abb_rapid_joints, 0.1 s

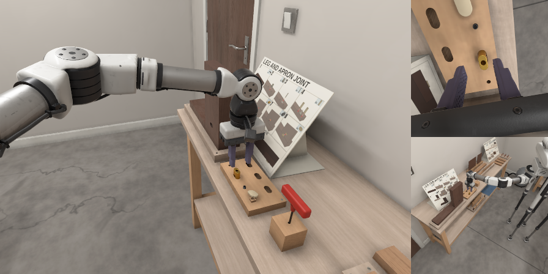R joints -41 98 104 73 79 79 -95, 859 58 85, 1 0 -100, -91 42 -1, 38. Torso joints 649. Base. Camera 410 -303 507, 57 64 -52, 74 -67 -2
MoveAbsJ [-40.6,97.6,103.8,72.8,78.7,78.9,-95.5], vmax, fine, tool0;
g_MoveTo 37.9;
Set_torso [649.2];
Set_base [0.0,0.0,0.0];

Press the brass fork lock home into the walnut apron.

MoveAbsJ [-41.0,96.0,104.9,72.5,79.8,77.4,-94.7], vmax, fine, tool0;
Set_base [0.1,0.3,0.0];
